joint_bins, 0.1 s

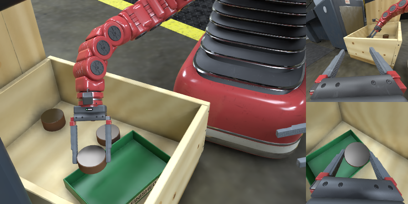R joints 7 3 23 20 -104 20 -50, 588 -299 183, 61 30 -73, 45 -89 0, 74. L joints 34 0 13 22 108 -31 83, 477 153 311, 51 -85 -13, -86 -50 -9, 80. Torso joints 145. Camera 987 55 791, -71 -31 -64, -40 92 -1

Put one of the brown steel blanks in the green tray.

124 128 126 127 129 130 118 201 128 128 128 128 128 128 128 255 128
